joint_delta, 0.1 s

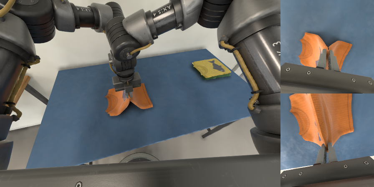R joints 118 -7 -110 103 -61 22 7, 432 37 953, 1 0 -100, 23 -97 0, 7. L joints 112 1 -122 72 -66 31 -6, 605 78 952, 0 0 -100, 23 -97 0, 8. Torso joints 678. Base. Head -3 53. Camera 125 -4 1366, 61 -3 -80, -5 -100 0

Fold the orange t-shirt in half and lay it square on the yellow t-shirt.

R525507517496489531494499 L524496502490483527488498 B500500500
